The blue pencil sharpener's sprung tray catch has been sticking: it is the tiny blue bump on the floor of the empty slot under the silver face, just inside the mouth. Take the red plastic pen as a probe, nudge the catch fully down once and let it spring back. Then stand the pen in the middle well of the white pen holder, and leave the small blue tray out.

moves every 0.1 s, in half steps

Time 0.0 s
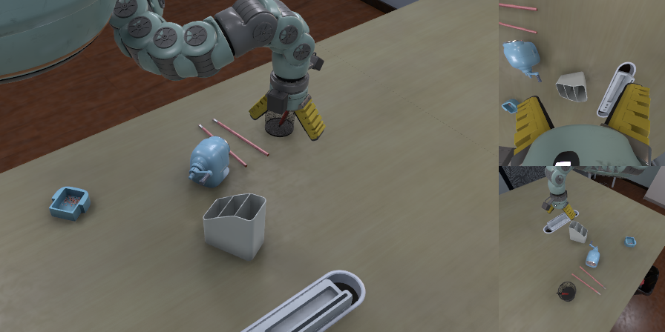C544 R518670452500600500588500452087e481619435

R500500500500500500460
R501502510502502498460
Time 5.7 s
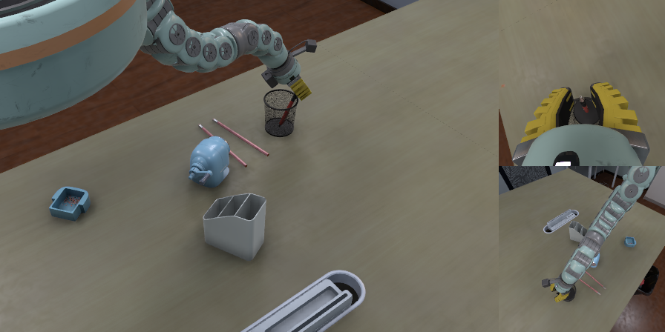C544 R532709539550583525538505408027e480656495

R500512502
hold
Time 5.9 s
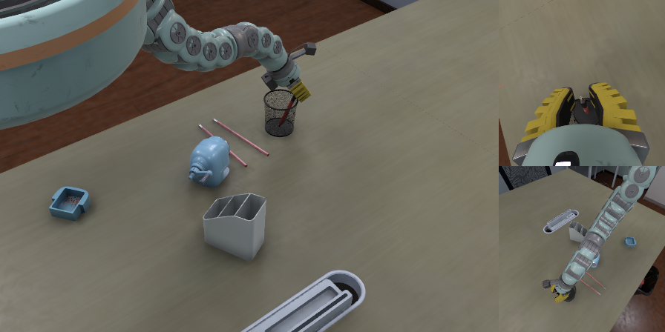C544 R532711539550583525538505408020e480656495

hold
hold
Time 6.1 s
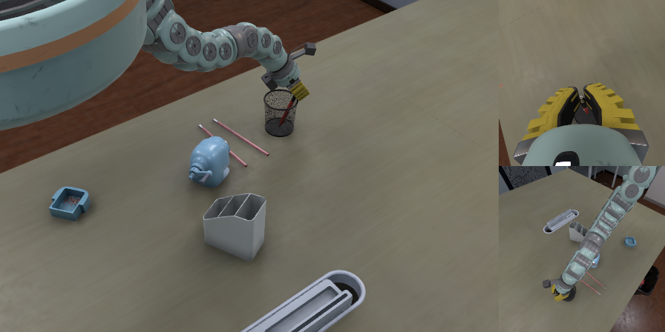C544 R532711539550583525538505408008e480656495

hold
hold
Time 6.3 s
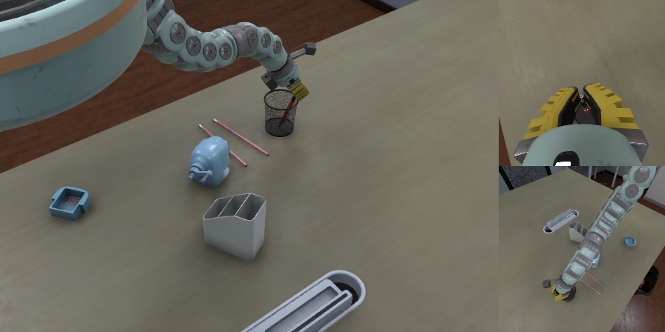C544 R532710539550583525538505408006e480656495

hold
hold
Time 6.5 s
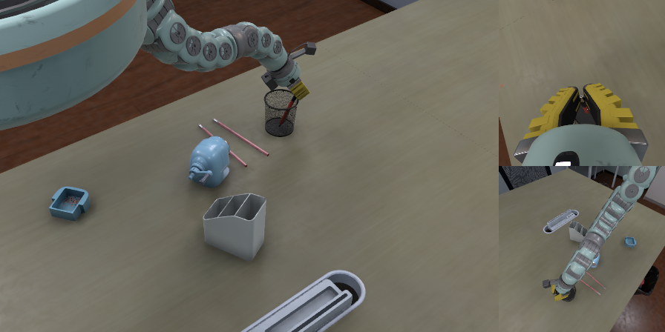C544 R532710539550583525538505408006e480656495

R502492500
R504476501
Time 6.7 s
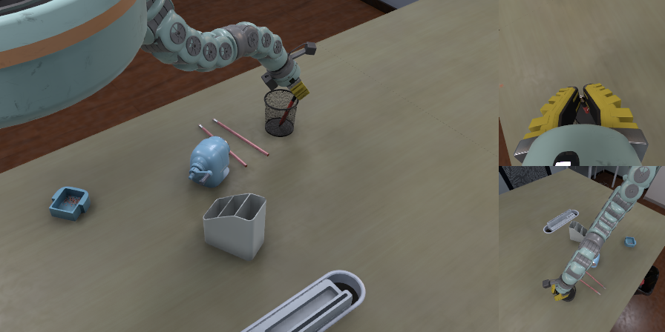C544 R532710539550583525538505408005e480656495

R510454503
R513438504
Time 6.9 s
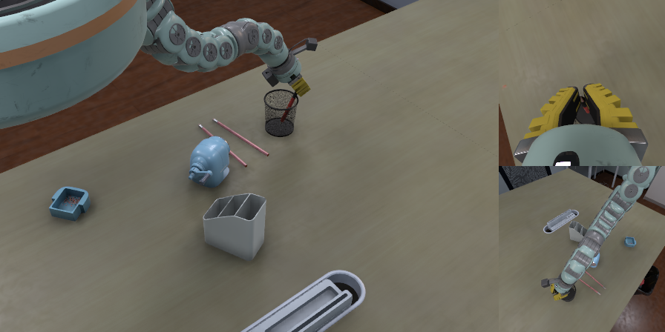C544 R532706539550583525538505408005e480655494

R517422506
R517416508
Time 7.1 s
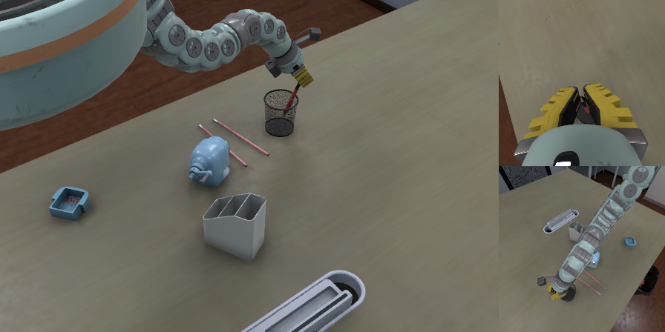C544 R534699539550583525538505408005e482653493

R517418508
R513430504
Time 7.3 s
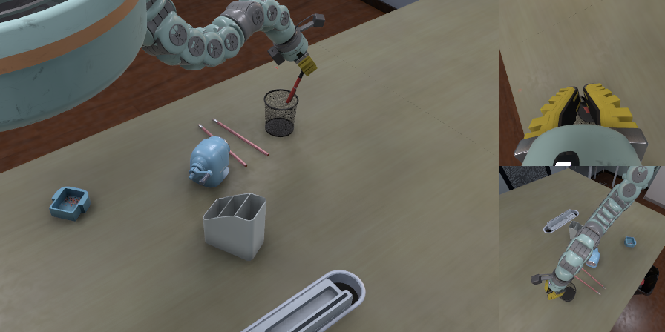C544 R535690540550583526538505408005e484650494

R510452503
R507468503
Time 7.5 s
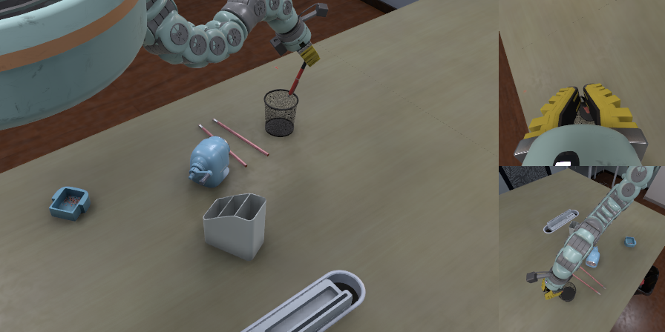C544 R536684540550583525538505408005e486647494

R502484502
hold
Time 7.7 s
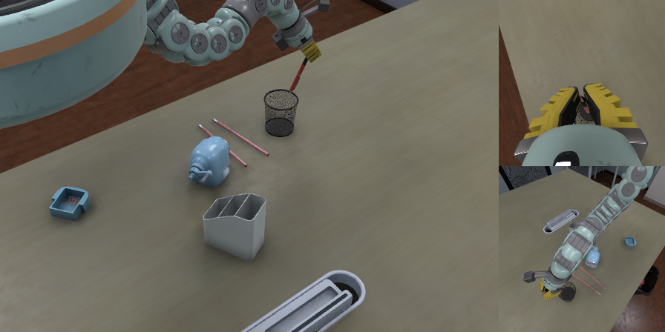C544 R537682541550583525538505408005e486646494

hold
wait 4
R500502502
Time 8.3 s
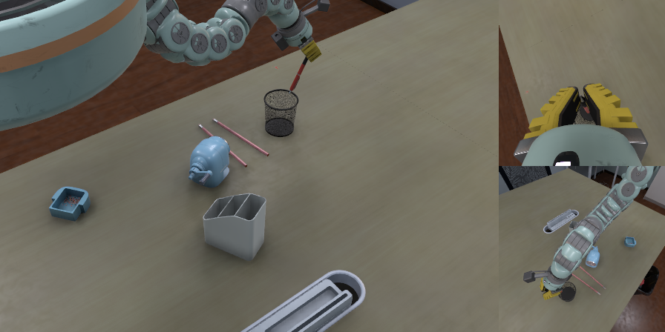C544 R537682541550583525538505408005e486646495

hold
hold
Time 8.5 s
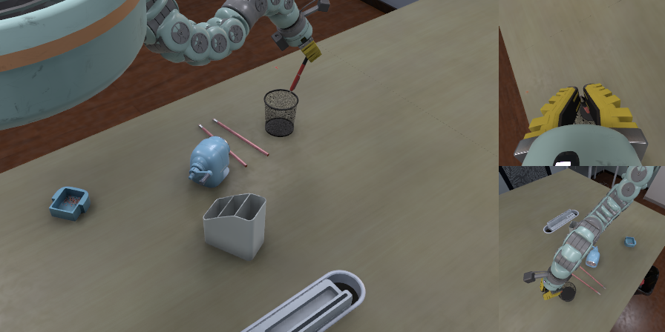C544 R537683541550583525538505408005e486646495

hold
R489496496494500501500
R476492491488500502500
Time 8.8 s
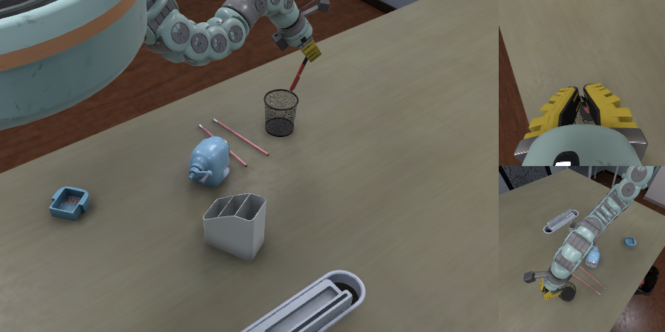C544 R536682541550583524538504408005e486646495

R461492485478500501500
R449496481470502500500
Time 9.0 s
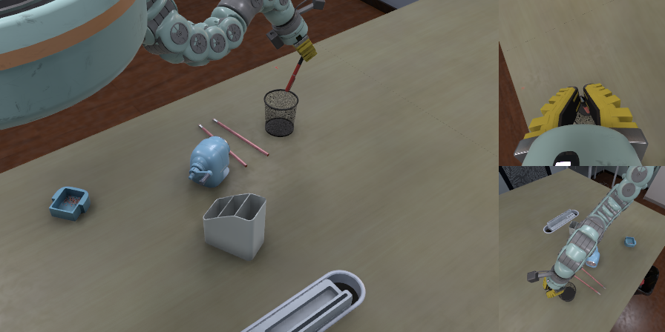C544 R533682539550585519538498408005e485646495

R436504479464502501500
R432516476462502502500
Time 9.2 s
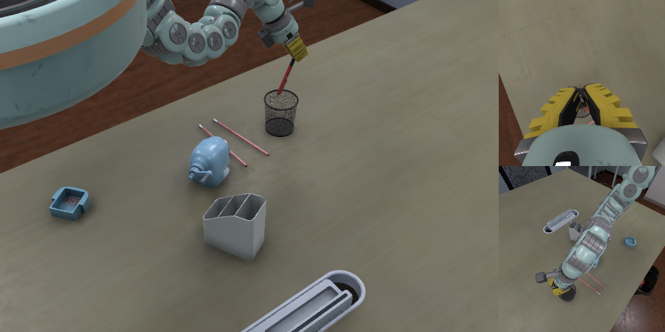C544 R527682537550586509538488408005e482646497

R429532474460502502500
R427548472460502502500
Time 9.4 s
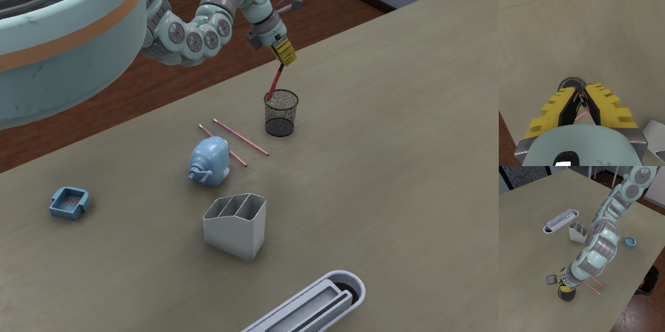C544 R520684534549587497538476411005e478647499

R427566472458502502500
R429580472460502502500
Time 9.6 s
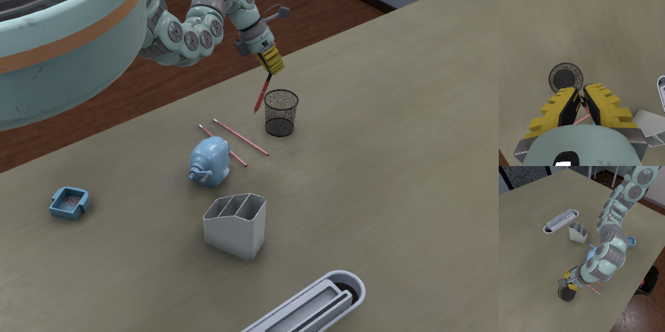C544 R512691531548586485537464415005e473649501

R434588475464504499500
R438592477468504501500
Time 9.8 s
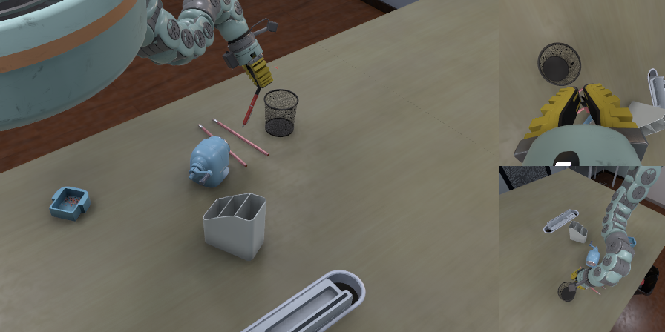C544 R506700529548583473536453420005e468653504

R449584481474502500500
R459574484478502501500
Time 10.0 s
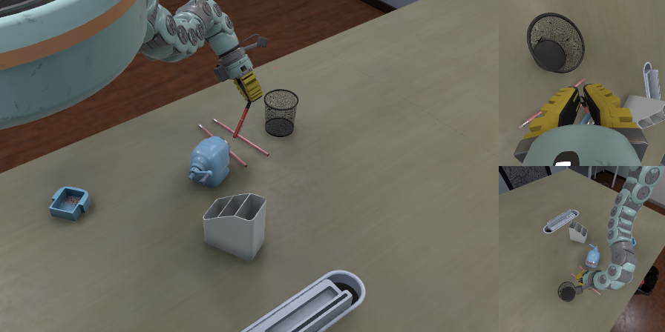C544 R501707527548581465536446424005e463655508

R470558488486500500500
R476542491490500501500
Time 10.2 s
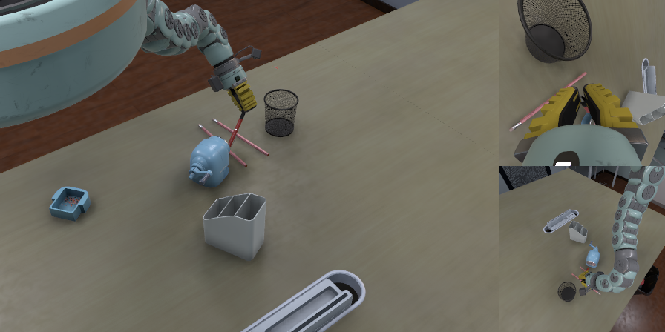C544 R497715525548577458535440428005e460656512

R485524496496500501500
hold
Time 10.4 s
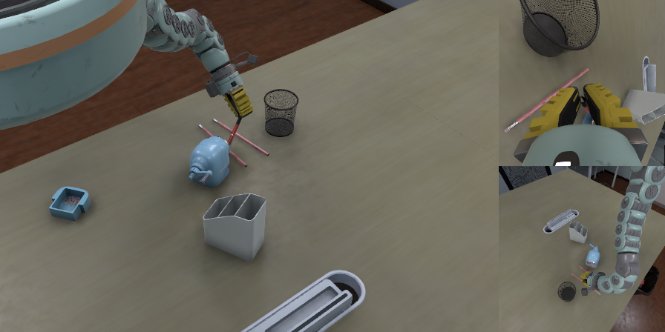C544 R495718525548577457535438430005e458656514

hold
R500500500500500500500
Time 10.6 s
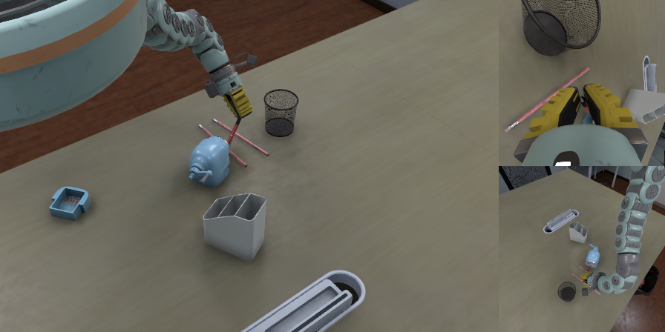C544 R495718525548577457535438430005e458656514

R500500500
hold
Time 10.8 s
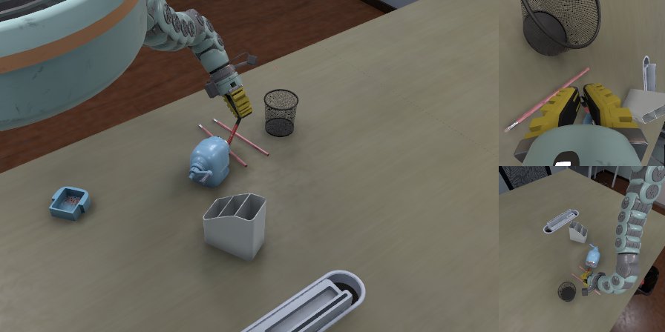C544 R495718524548576457535438430005e458656514

hold
hold
R495504493
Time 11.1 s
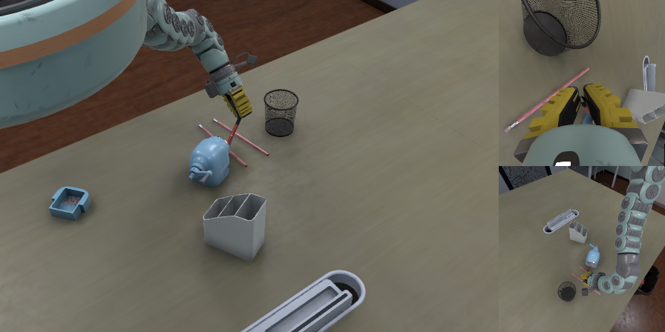C544 R495718525548576457535438430005e458656514

R491508483
R489512477
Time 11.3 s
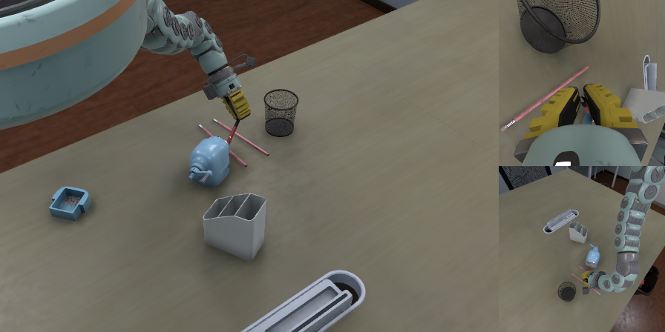C544 R494719523548577457535438430005e458657513

R489510479
R490508489
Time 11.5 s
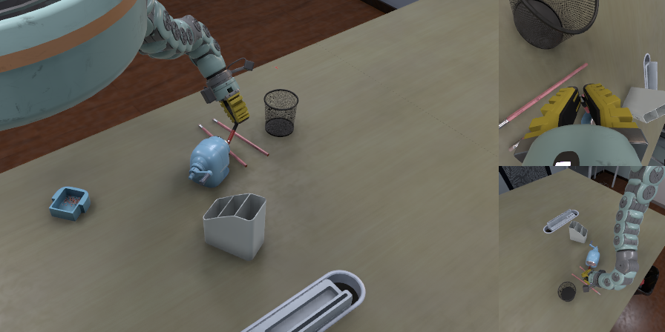C544 R493720521548577457535438430005e457659510

R495506493
R497508494
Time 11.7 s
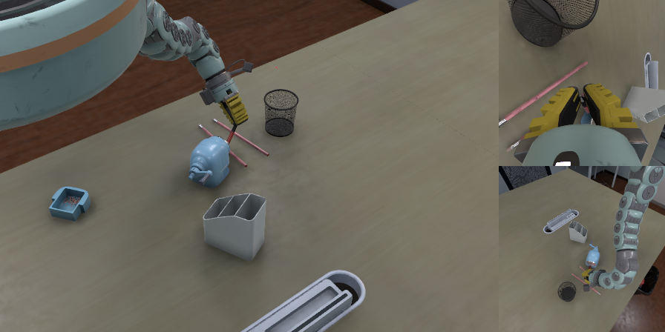C544 R492721520548577457535438430005e457659509

R500506498
R500508500
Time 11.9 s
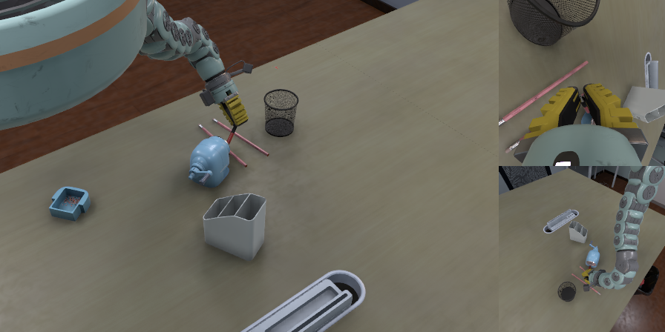C544 R492721520548576457535438430005e457659509

R500506500
R500508500
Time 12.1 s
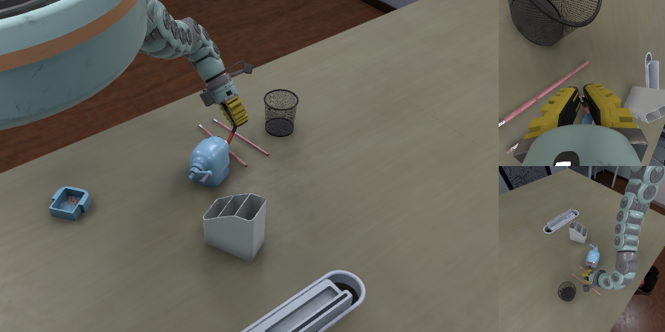C544 R492722520548576457535438430005e457659510

hold
R500506498
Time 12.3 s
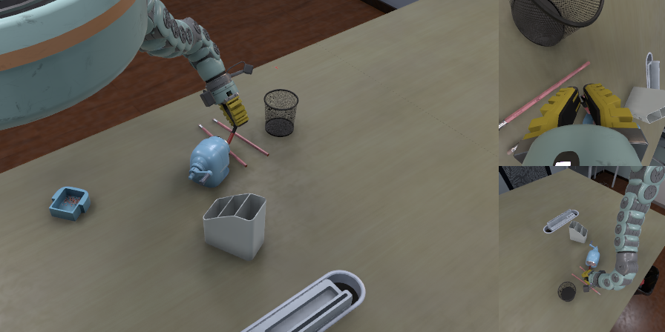C544 R492722521548577457535438430005e457659511

hold
hold
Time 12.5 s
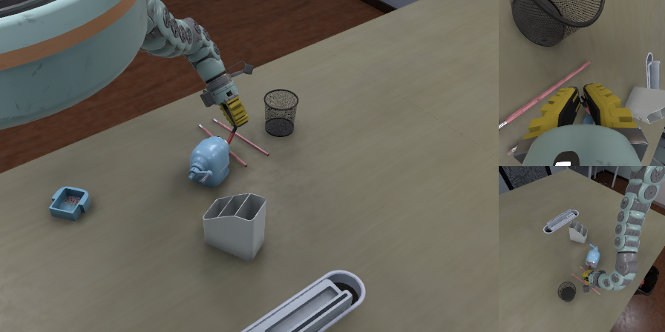C544 R492722521548577457535438430005e457659511

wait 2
R499504496
R499506494
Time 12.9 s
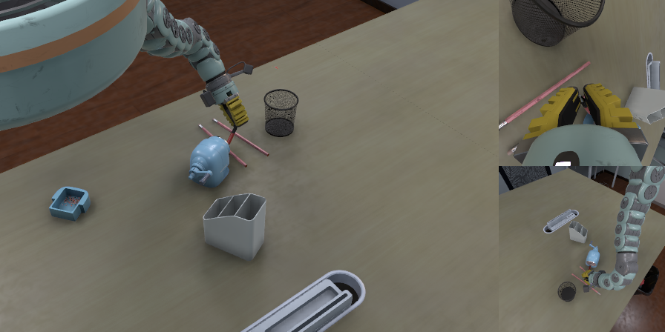C544 R493723521548577457535438430005e457659511

R497508494
R497508494
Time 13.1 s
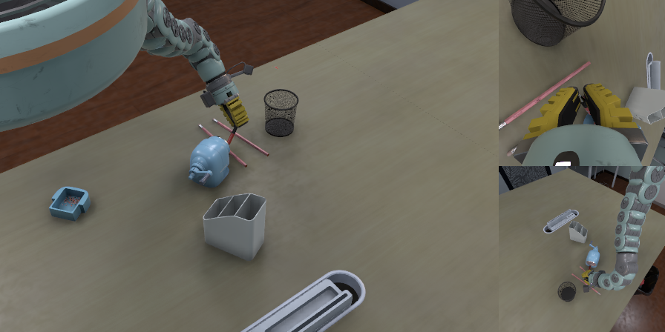C544 R493723521548577457535438430005e456659511

hold
hold
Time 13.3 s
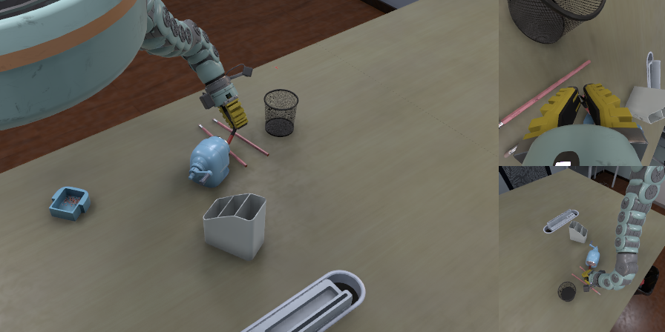C544 R492724520548576456535438430005e456659512

hold
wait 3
R500496498
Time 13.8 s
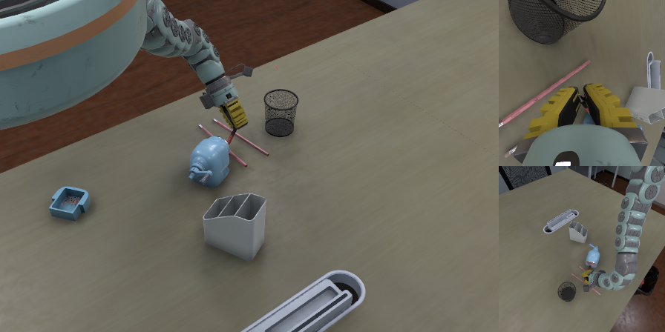C544 R492724520548576456535438430005e456659512

R497492494
R497490492
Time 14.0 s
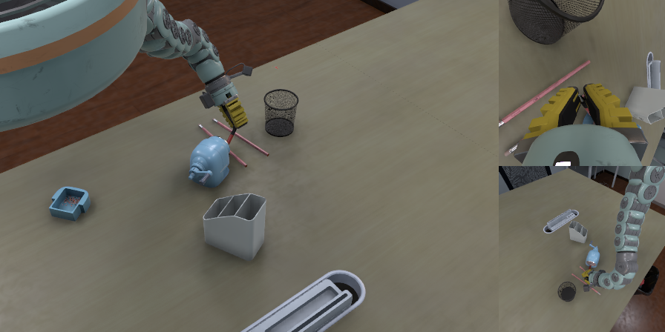C544 R492723520548577457535438430005e456660510

R497490492
R500490498
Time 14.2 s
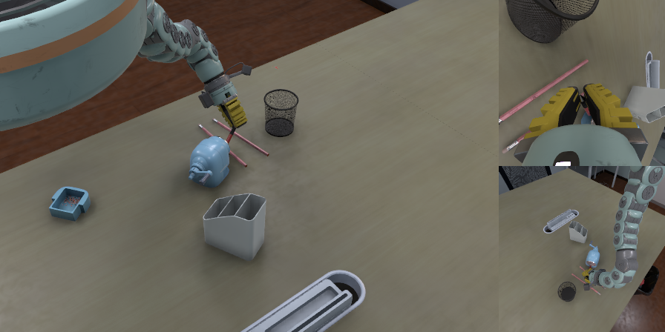C544 R492722519548577457535439430005e456660508

R502492502
R505490509
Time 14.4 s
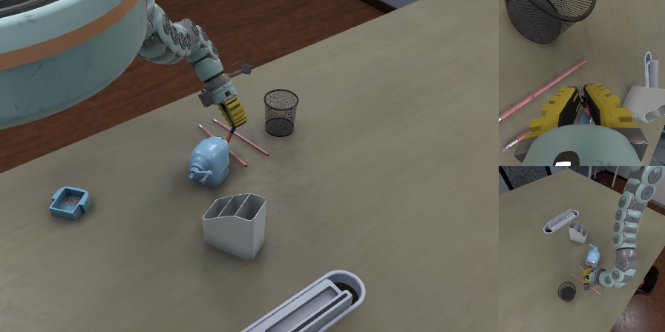C544 R492721519548577457535438430005e457660508

R509486517
R512482525
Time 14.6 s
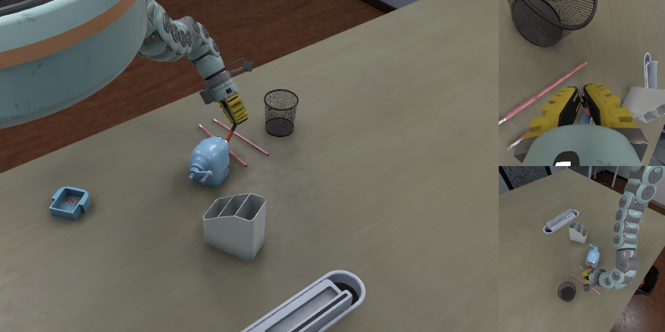C544 R493720521548577457535438430005e457659509

R514482528
R511488523
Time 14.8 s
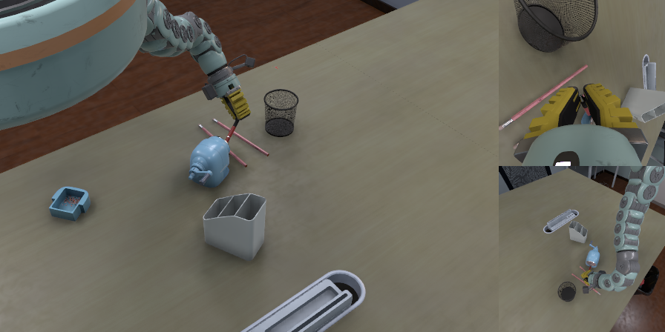C544 R494718523548576457535438430005e458657512

hold
hold
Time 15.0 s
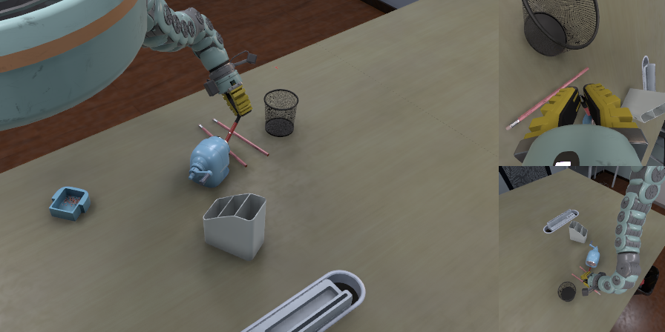C544 R495717525548577457535438430005e458656514

R500500498
hold
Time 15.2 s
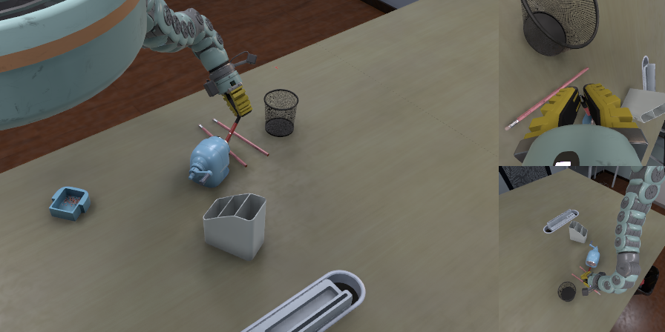C544 R495717525548577457535438430005e458657514

hold
R506490511
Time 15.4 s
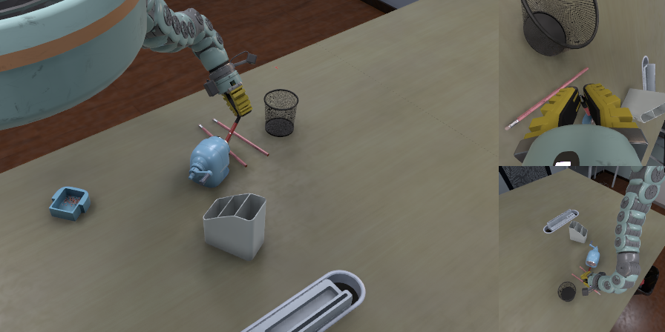C544 R495717525548577457535438430005e458657514

R511482521
R511484521
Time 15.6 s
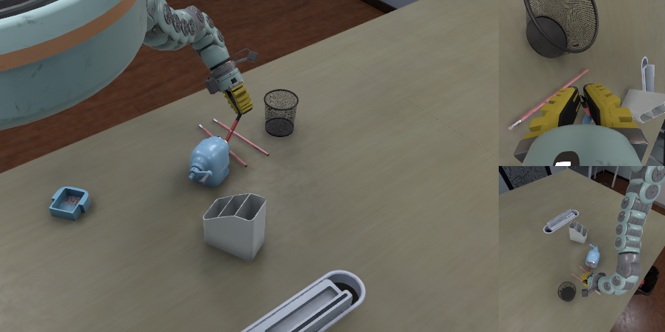C544 R496715527548577457535438430005e458655515

hold
R500500500
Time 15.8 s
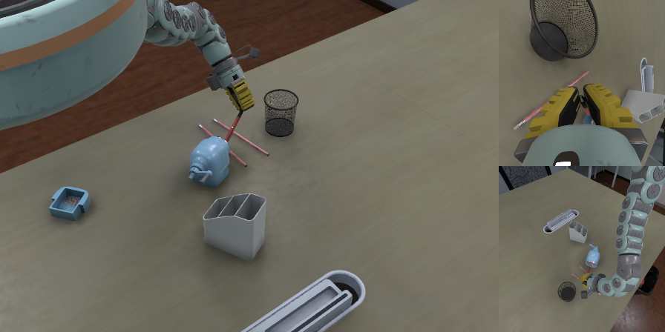C544 R496715527548577457535438430005e459654517

hold
hold
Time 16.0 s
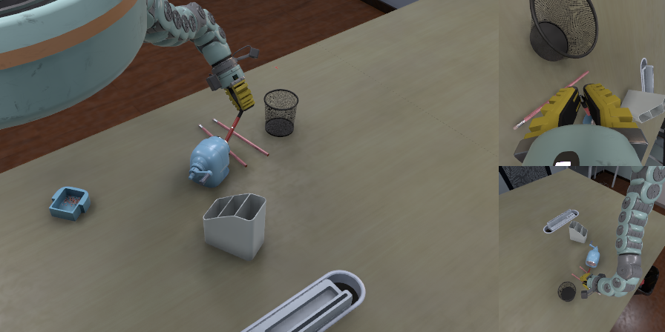C544 R496715527548577457535438430005e459654517

R500496500
R500484500e500486500
